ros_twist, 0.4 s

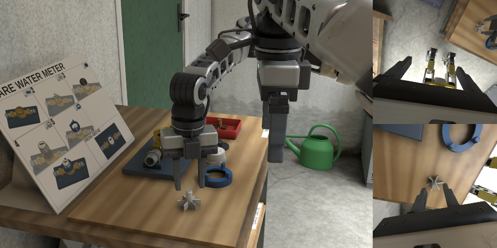R 457 -67 73, 0 -1 -100, -96 -27 0, 40. L 313 136 272, 0 0 -100, 0 -100 0, 110. Base. Camera 377 730 526, 10 -92 -37, -99 -10 -1

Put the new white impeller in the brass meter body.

right_twist: {linear: {x: 0.000, y: 0.001, z: -0.005}, angular: {x: 0.00, y: 0.00, z: 0.00}}
right_gripper: {position: 0.040}
left_twist: {linear: {x: 0.000, y: 0.000, z: 0.000}, angular: {x: 0.00, y: 0.00, z: 0.00}}
left_gripper: {position: 0.110}
cmd_vel: {linear: {x: 0.000, y: 0.000}, angular: {z: 0.000}}
